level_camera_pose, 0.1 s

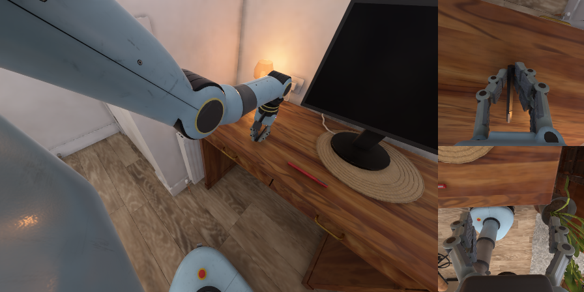R 485 282 65, 0 100 0, 71 0 -71, 104. L 163 435 437, -5 100 1, -83 -5 56, 11. Camera 461, 0 74 67, 100 0 0
R621570266500600500571500429104 L541609359495600501417495556011

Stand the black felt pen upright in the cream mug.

L537603362484599504425485565000
